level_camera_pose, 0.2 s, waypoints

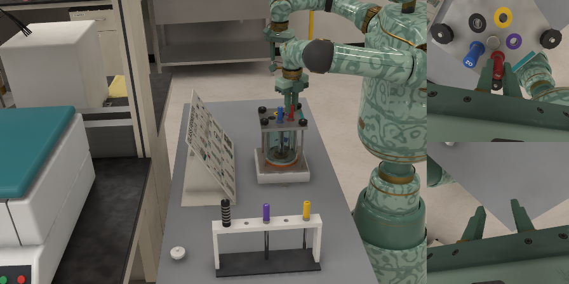R 228 641 1767, 0 100 0, -88 0 48, 44. L 231 713 1450, 0 100 0, 87 0 50, 18. Base. Camera 982, -3 50 87, 100 6 0
R557660692500600500412500548044 L558678612500600500587500550018 B500500500

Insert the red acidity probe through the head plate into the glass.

L558678612500600501587499550032
